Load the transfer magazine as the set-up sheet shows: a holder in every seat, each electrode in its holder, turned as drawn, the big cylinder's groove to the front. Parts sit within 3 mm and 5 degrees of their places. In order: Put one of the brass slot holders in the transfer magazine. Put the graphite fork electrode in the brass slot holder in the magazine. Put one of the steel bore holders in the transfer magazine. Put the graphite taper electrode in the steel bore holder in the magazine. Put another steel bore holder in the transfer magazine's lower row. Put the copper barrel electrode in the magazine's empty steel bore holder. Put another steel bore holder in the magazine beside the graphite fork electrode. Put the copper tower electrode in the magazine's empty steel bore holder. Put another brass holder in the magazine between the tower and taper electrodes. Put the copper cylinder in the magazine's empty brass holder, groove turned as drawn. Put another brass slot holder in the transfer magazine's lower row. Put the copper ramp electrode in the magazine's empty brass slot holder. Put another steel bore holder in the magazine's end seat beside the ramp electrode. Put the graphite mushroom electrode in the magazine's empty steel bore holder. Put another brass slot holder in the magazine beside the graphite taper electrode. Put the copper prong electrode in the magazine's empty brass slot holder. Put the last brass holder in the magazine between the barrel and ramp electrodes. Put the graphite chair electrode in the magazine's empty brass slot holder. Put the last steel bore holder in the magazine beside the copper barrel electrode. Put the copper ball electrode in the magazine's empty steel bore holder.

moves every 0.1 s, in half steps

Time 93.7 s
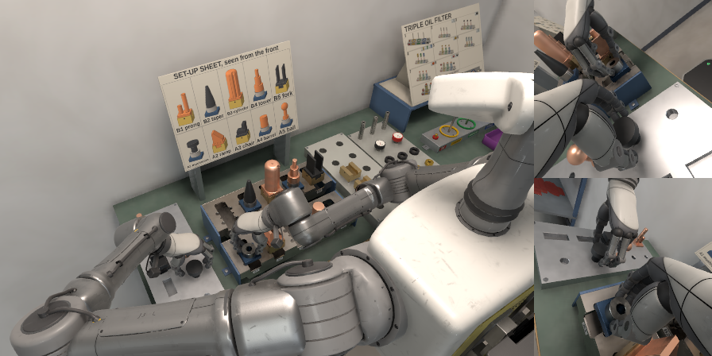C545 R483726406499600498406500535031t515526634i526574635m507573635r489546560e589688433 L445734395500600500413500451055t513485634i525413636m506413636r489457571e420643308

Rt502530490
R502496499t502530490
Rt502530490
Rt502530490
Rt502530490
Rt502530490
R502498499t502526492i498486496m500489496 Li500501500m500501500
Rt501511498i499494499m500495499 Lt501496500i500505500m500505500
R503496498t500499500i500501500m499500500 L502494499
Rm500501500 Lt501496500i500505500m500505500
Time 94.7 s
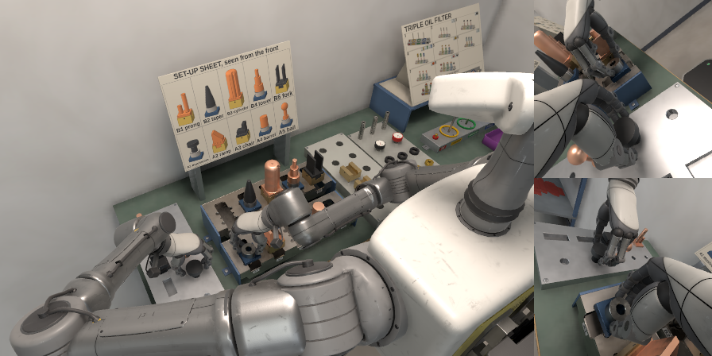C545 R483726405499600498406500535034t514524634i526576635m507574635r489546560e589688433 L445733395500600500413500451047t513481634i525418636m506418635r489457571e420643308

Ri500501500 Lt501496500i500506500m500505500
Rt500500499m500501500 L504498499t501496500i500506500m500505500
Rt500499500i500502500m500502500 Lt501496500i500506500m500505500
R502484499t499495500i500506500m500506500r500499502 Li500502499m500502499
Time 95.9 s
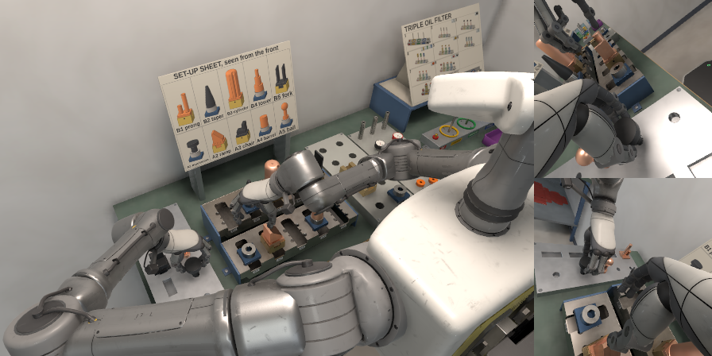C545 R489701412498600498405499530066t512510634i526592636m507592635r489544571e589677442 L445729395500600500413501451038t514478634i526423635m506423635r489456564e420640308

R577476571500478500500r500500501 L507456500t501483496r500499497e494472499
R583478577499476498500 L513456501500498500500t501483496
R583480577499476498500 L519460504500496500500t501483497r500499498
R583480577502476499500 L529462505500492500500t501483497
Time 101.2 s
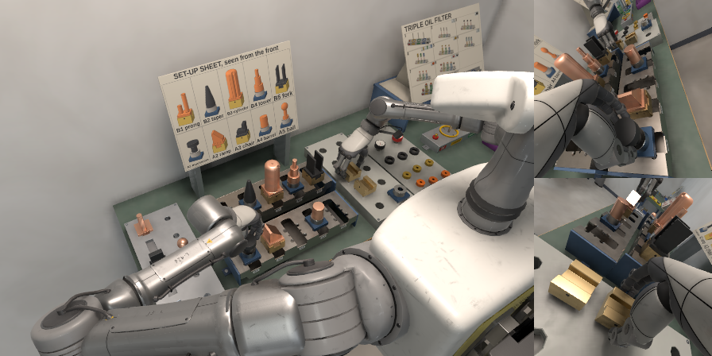C545 R568731489500600500413500450051t513517634i525584636m507584636r489544572e653655451 L483716405500600500442500418042t514480634i526421635m506421635r489453560e422650312

Ri500498500m500499500 Li500499500m500499500
Rt500508499i500496499m500496498r500500499 L501494497t499504500i500496500m500496500
Rt501520497i499490498m500490497r500500497 L502486499t499507500i500491500m500492500r500502504
Rt502530493i499485497m499485496r500500497 L502478499t499507500i500491500m500491500r500501505
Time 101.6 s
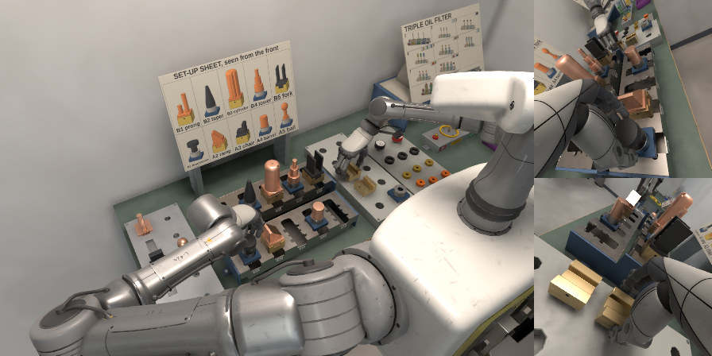C545 R568731489500600500413500450047t513519634i526582635m507582635r489544570e653655451 L483715405500600500442500418054t513485634i526414636m506415635r489454562e422649312

Rt502530493i499484497m499485496r500500497 L501468497t499504500r500501506
R501490497t503531492i498483497m499483496r500500497 L501460497r500501506
R501470497t502531492r500500497 L497458499r500501505
R499444498t503532492r500500497 L491462501r500501504
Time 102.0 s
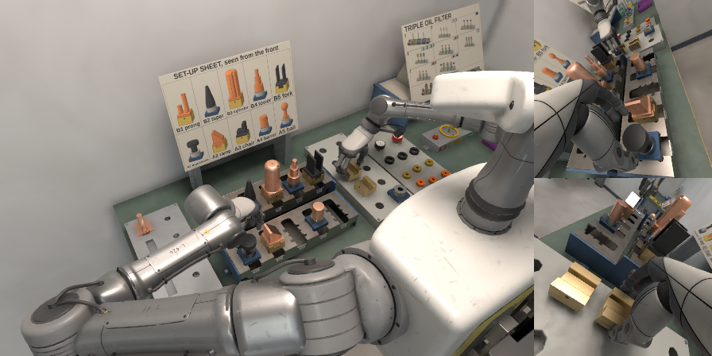C545 R568728489500600500413500450046t513519634i525581635m506581636r489544566e654654452 L483707406500600500442500418061t512488634i526411636m506411635r489456570e420645312

R499418496t503532492r500501497 L479470504503502501500r500501502
R494404483500504500500t503532491m500485495r500501497e517452508 L468478509504504502500
R480408458500510500500t502532491r500501497e524452504 L455488512502506503500
R466422434500520500500t502532491e525462498 L446494516503508505500
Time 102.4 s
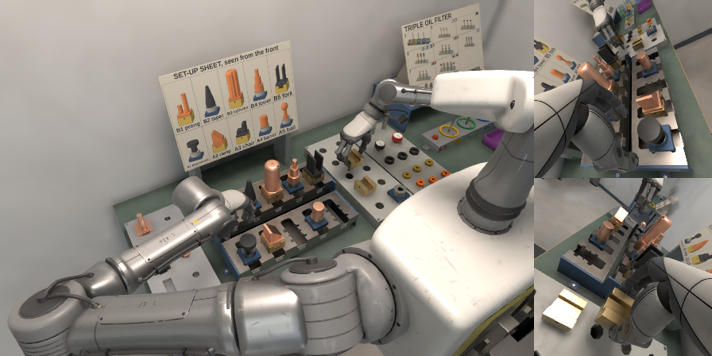C545 R566711484501600501411501454046t513519634i525581635m507581636r489545562e659645452 L475704408499600501440500420061t512488634i526411636m506411635r489456571e419638312

R456438414498528501500t502532491r500501498e524474494 L441500519503510505500
R449444407498536501500t502532492 L439502520506510506500
R442454404498540501500t502532492r500501499 L439504520506510506500
R433458405498542501500t502532491 L439504520504510507500
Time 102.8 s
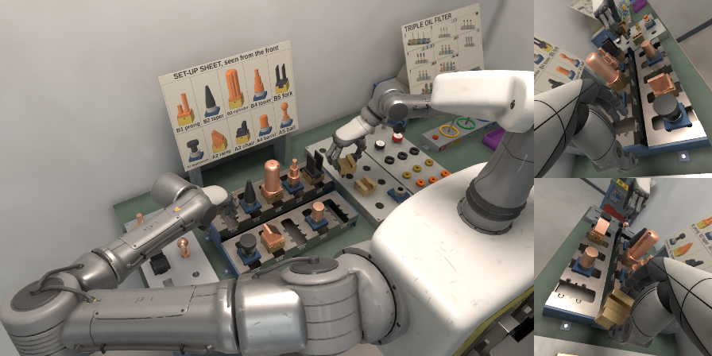C545 R555701465501600500402501479046t513519634i525581636m507581636r489546560e663641451 L463705413495600505434501425061t512488634i526411636m506411635r489456571e418633312

R427462409498542501500t502532491 L439506520504508507500
R420464414499544503500t502532491 L438508521506508506500
R414464420499546503500t502532491 L437508520506510506500
R410464425501546502500t502532491 L438506519504510507500
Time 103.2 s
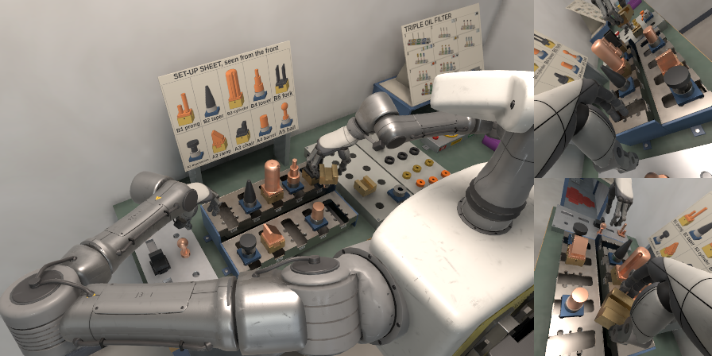C545 R538695449501600500401501510046t513519634i525581636m507581636r489546560e654651453 L449707418492599509429501430061t512488634i526411636m506411635r489456571e418631314

R406464432501546502500t502532492 L439504520504510507500
R400464441501546502500t502532492 L439504520506510506500m501500500
R396464450500546500500t502532491 L439504520506508506500
R393464457500546500500t502532491 L439506520506508506500
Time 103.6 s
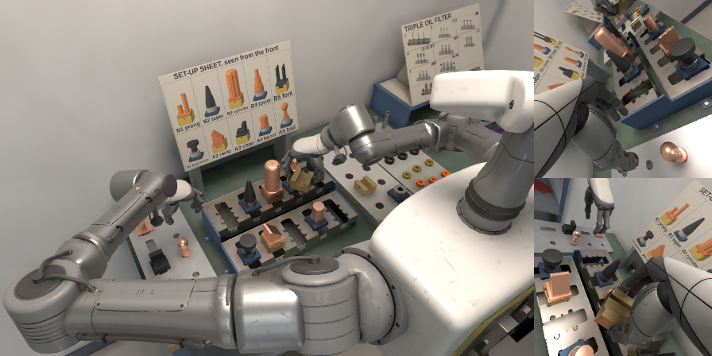C545 R518688438500600499409500541046t513519634i525581636m507581636r489546560e626663455 L437708423489599513424501435061t512488634i526411636m507411635r489456571e418632317

R392466465500546500500t502532491 L440506522506510506500
R389466472500546500500t502532491 L439506520506510506500
R388470482502544499500t502532491 L441506519506510506500
R385474489502542499500t502532492i499484497 L442504521506508506500
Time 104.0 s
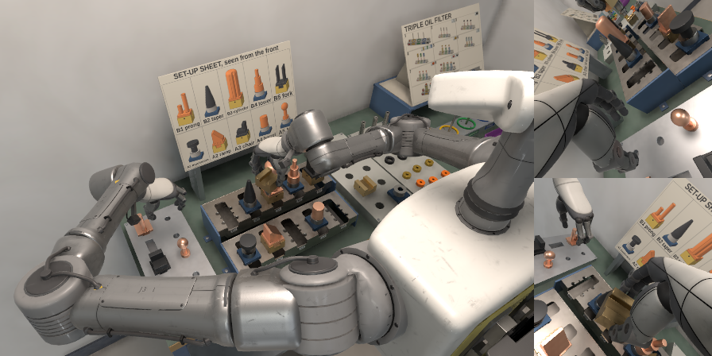C545 R494683433500600499427501568046t513519634i525581636m507581636r489546560e593664452 L423710427487597519420501441061t512488634i526411636m507411635r489456571e419635321

R385482496503542501500t502532492 L442504521506508506500
R393498500501538502500t501532491e383478456 L442504521506510506500
R408524505503532501500t501532491e412464471 L443506523506510506500
R426552507502524499500t501532491e439454487 L445508522505508504500
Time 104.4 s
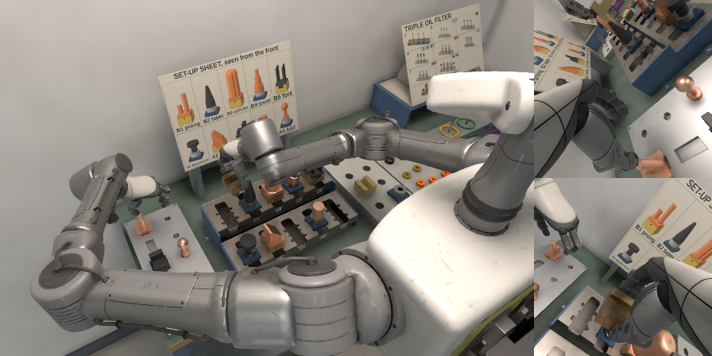C545 R473685433501600500446500584046t513519634i526581636m507581636r489546560e569659444 L410712432486596524416501446061t512488634i526411636m507411635r489456571e421640328

R449580509501514502500t501532491e464478488 L448512519503508505500
R468598509501508502500t501532491e485514481 L454516518503508505500
R486606504t501532491e496538476 L464518514503504505500
R498596504t501532491e503542479 L475520509502502503500
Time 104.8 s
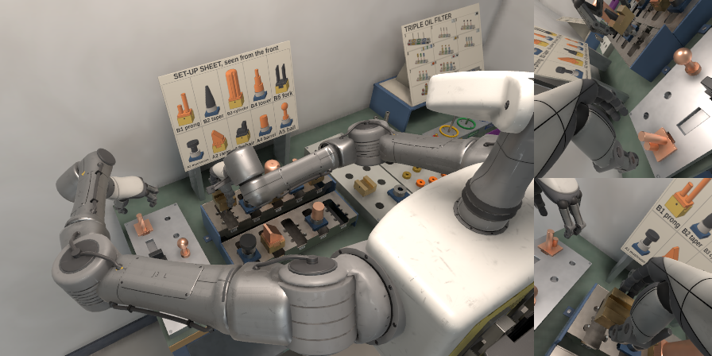C545 R466706434500600500451500587046t513519634i526581636m507581636r489546560e564660440 L401716436486595527413501450061t512488634i526411636m507411635r489456571e424643337

R503576501t501532491e506534484 L488518503
R504550502t501532491 L496514501
R506522501t501532491
Rt501532491
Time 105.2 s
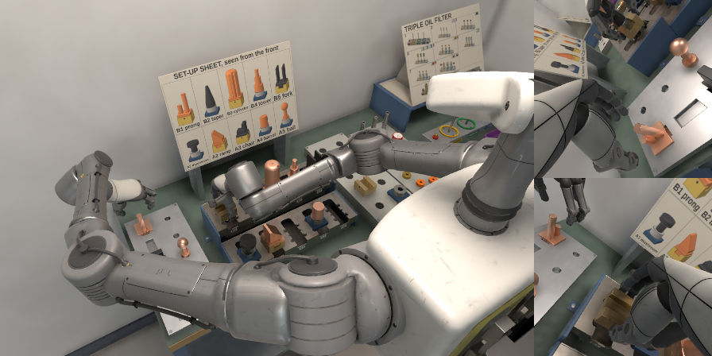C545 R466715434500600500450500587046t513519634i526581636m507581636r489546560e565665438 L399719437485595527413501450061t512488634i526411636m507411635r489456571e426646341

Rt501532491
Rt501532491
Rt501532491
R503494501t501532491
R506494501t501532491 L506496498
Rt501532491 L509494499
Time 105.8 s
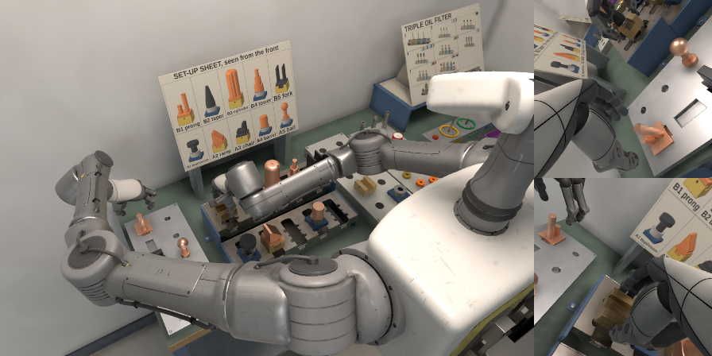C545 R466715434500600500450500587046t513519634i526581636m507581636r489546560e565665438 L399719437485595527413501450061t512488634i526411636m507411635r489456571e426645341

Rt501532491
R504494499t501532491
Rt501532491
Rt501532491 Lt500499500i500501500m500501500
R504496499t501532491 L506510498t501496500i500504500m500504500
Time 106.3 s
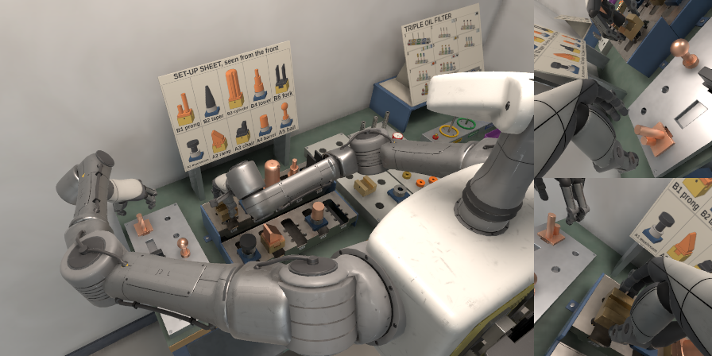C545 R466715434500600500450500587046t513519634i526581636m507581636r489546560e565665438 L400719437485595527413501450060t512488634i526411636m507411635r489456571e426645340

R506498498498502501500t501532491 L506530498t501492500i500508500m500508500
R506502498t501532491 L506554498t502490500i500510500m500510500e523528535
R503508498t501532491 L506568498t502489500i500510500m500510500e528534544
R502510499t501532491 L505564497501500502500t501491500i500505500m500505500e530534543
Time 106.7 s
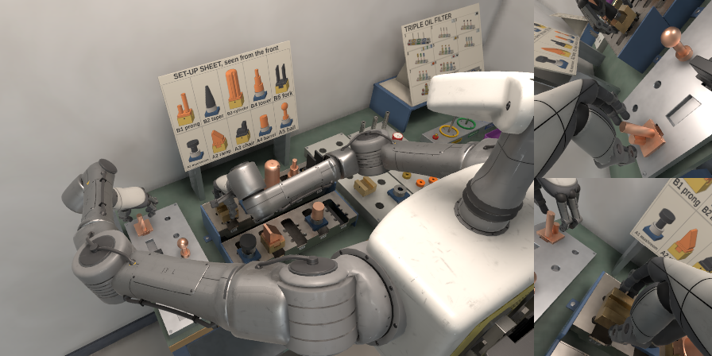C545 R467717434500600499451500587046t513519634i526581636m507581636r489546560e566666438 L400729437485595527413501450039t514477634i526422636m507422635r489456571e429650345

R502508499t501532491 L505548497t500498500i500505500m500505500e528532536
Rt501532491 L505526497t500498500e521518529
Rt501532491 Lt500497499i499503499m500503499
Rt501532491 Lt500501500i500501500m500501500
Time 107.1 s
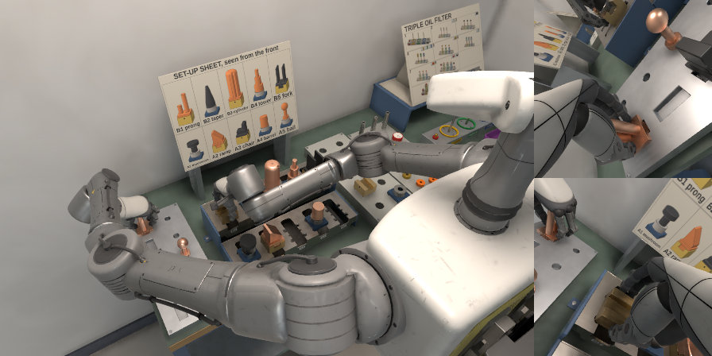C545 R466719434500600499451500587046t513519634i526581636m507581636r489546560e566667437 L400736437485595527413501450029t515472634i526427635m507427635r489456571e432654348

R504496499t501532491 Lt500501500
Rt501532491 Lt500497500i500502500m500502500r500500499
Rt501532491 Lt500499500i500499500m500499500r501500500
R504498499t501521496i499489498m499490497 Li500501500m500502500r500500501
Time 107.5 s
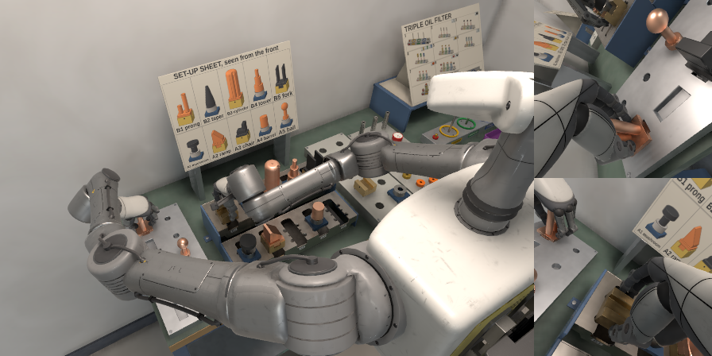C545 R466719434500600500451500587046t513519634i526581636m507581636r489546560e566667437 L400736437485595527413501450027t515471634i526427635m507427635r490456571e432654348

Rt500505500i500498500m500497500 Lt500497500m500505500r500500501
R504496499t500499500i500501500m500501500 L505494497i500501500
Lm500505500
Ri500501500m500501500 Lt500497501m500505500
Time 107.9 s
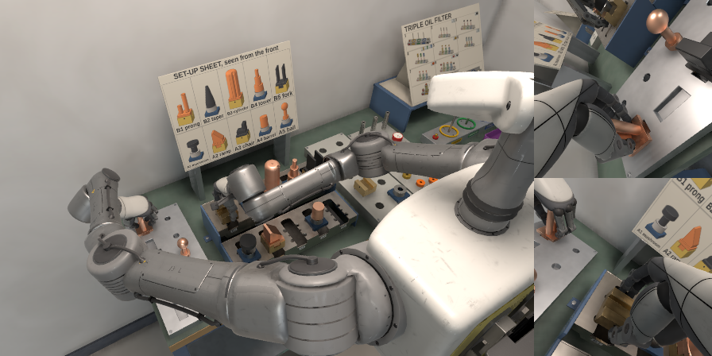C545 R467719434500600499451500587050t513517634i526583636m507583636r489546560e566667437 L400736437485595527413501450021t515468634i526428635m507434635r489456572e431654348

Rt500500499 Lm500505500
R503492498t500497500i500504500m500503500 L504494499t501496500m500505500
R503478498t499493500i500506500m500507500r500498504 Lt501494500m500501500
R502460499t499492500i500508499m500509499r500499506 Lt501494500
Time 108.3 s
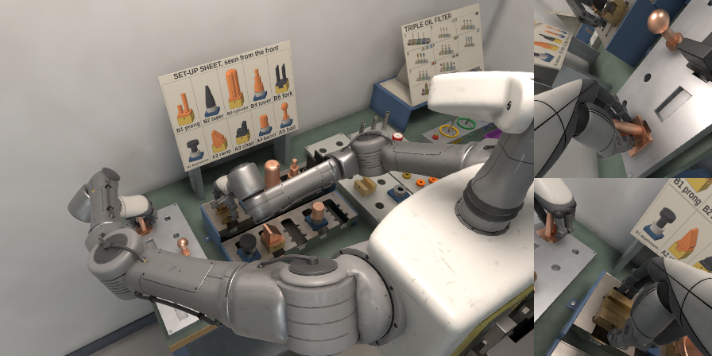C545 R467716434500600499451500587060t512512634i526588636m507589636r489545562e566667438 L400736437485595527413500450014t516463635i526428635m507437636r489456572e432654348

R502438499t499495500m500506500r500499506 Lt501495500
R506422501m500502500r500499506e493462519 L505496497t500494498i499504499m499506498r500500499
R517412504500498500500r500499505e503458527 Lt501488495i499507498m499509496r500500497
R532410508500492500500t500501500e517460534 Lt501489495
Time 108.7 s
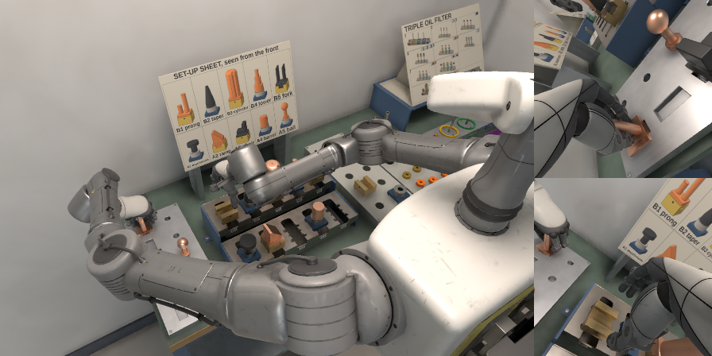C545 R468700435499600500450500587068t512509634i526592635m507593636r489544570e566660441 L400736437485595527413501450007t517459634i525433634m507438635r489456570e431654348

R553416516502484499500e541464545 Lt500489496i500504499m499509496r500500497
R569426522502476499500e565468553 Lt500490497i500503500r500500497
R580438524500468500500e584470555 L506490498t500486495i500503499m499511495r500500497
R586446525499464498500 L506486498t501483494i499504499m500512495r500500497
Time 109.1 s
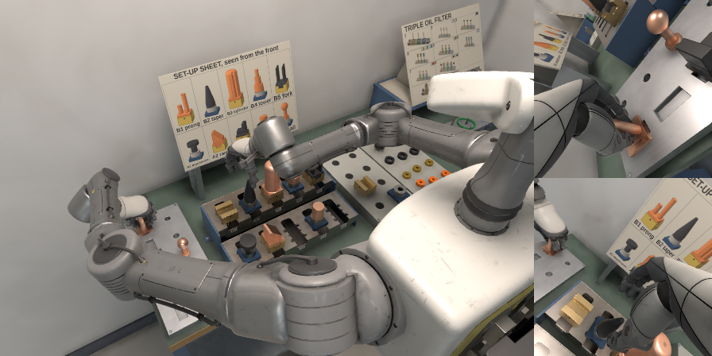C545 R482686439499600501435499576067t512509634i526592635m507593636r489544571e578654452 L400736437485595527413500450005t517459633i525437633m506439635r489456566e431654348

R590454528499464498500r500499501 L504482499t501480492i499505498m500514494r500499497
R592462528499462498500 L503474498t501478491i499505498m499515493r500499497
R595470529499460498500 L505462497t501477490i499506498m498516492r500499497
R600478528499460498500 L508446497500498500500t501477490
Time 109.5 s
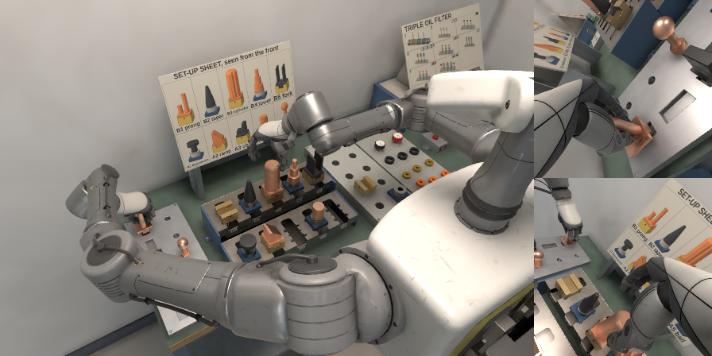C545 R500679446500600501417499556067t512509634i526592635m507593636r489543572e601649460 L400731437485595527413500450003t517458633i524437633m506439636r489455562e430652346

R601488530499460498500e632470519 L516432506500490500500t501479491r500499498
R602498532498460501500 L530426516500480500500t500480492m500514493
R600510533498460501500 L545434526500464500500t500481492i500506498r500498499
R599520531499460498500 L557446530501452502500t500481492i500505498e478456466
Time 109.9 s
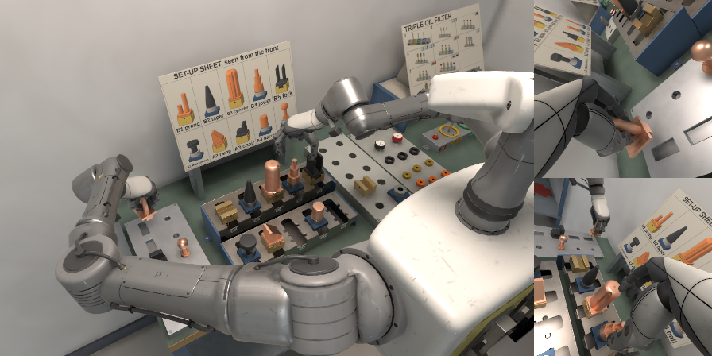C545 R519680452499600501405499531067t512509634i526592635m507593636r489543572e628644462 L406718441480595523424499435003t517458633i525438633m508439636r489453560e424645337

R595526529499462498500 L565456527501446502500t499482493i500504499m498513494e481446474
R591532529498464501500 L569460522502446499500t499483494e487458484
R588538529498464501500 L574464514502448499500t499483494e495494489
R587540527499464498500 L577466512502448499500t499484494m500512494
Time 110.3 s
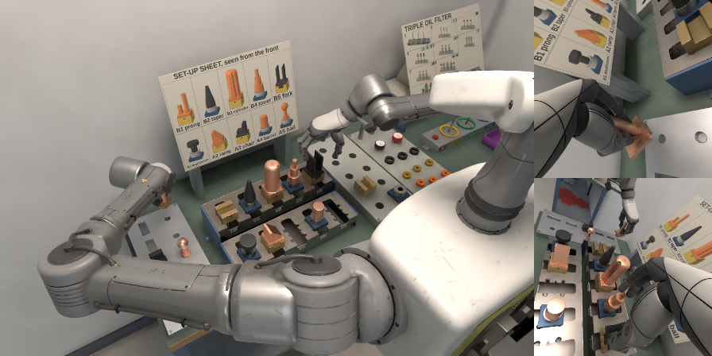C545 R537686458499600501400499505067t512509634i526592635m507593636r489543572e649638458 L419711445473595513453499412004t517459634i525437634m506440636r489453560e421637332

R586544525499466498500 L578466506503446501500t499485494i500503499
R584548527500466500500 L580466503503444501500t498486495
R584554527500466500500 L583464499503444501500t498486495m499511495
R582556528500466500500 L587464494501444502500t498487495i499502499m499510495
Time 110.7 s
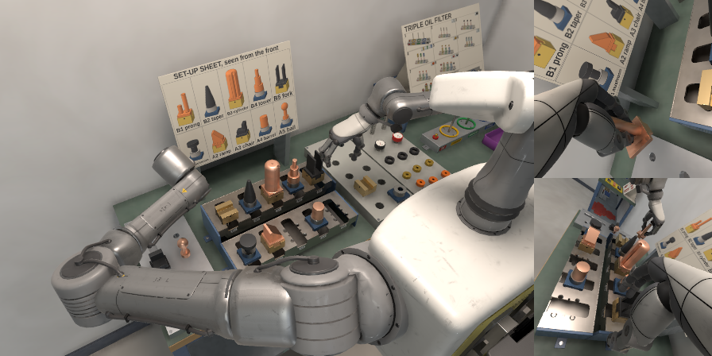C545 R554697464499600500402499480067t512509634i526592635m507593636r489543572e663632453 L435705445470595503491500400004t517459634i525437634m508440636r489453560e423646332

R580558524499468498500 L587464487501444502500t498487495
R577560524499468498500 L590468480500444500500t498488495
R575562523499468498500 L592470473500444500500t498487495
R571564521500470500500 L595476470497446499500t498486495i500503499
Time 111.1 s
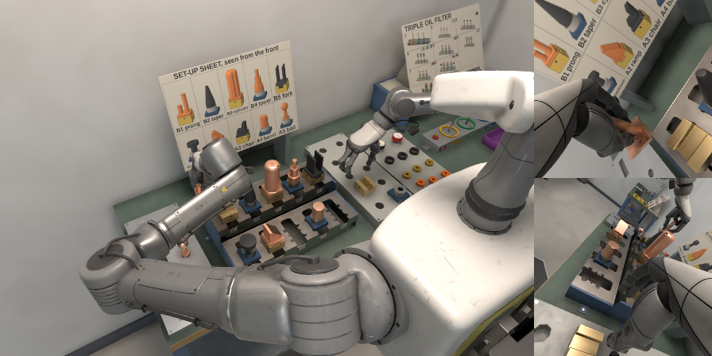C545 R570710469499600499409499459067t512509634i526592635m507593636r489543572e668633449 L453699440471595492530501405004t517459633i524437634m508440636r489453560e429654341

R561564517502478499500 L586488468496454501500t498485494m498511494e542530568
R549564513502486499500 L571502470496464501500t498484494i500504499e538528554
R529554508501492497500 L546520479497480502500t498484494e529526534
R511540502 L523530488497492502500t498484494m499512494e520524516
